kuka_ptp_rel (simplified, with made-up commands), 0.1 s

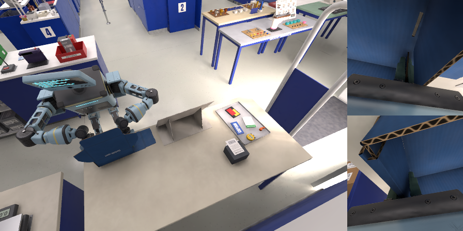R joints 130 19 -98 104 -113 78 -94, 556 -23 41, 45 5 -89, -5 100 3, 18. L joints 121 50 -91 115 -115 80 -108, 556 227 18, 40 3 -92, -8 100 0, 3. Torso joints 297. Base. Camera 1247 353 1065, -62 20 -76, 36 93 -5

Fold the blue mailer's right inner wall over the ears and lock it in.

R: PTP_REL {A1 -0.01, A2 -0.14, A3 0.00, A4 -0.18, A5 -0.01, A6 -0.04, A7 -0.09}
R: GRIP(8.8)
L: GRIP(5.2)
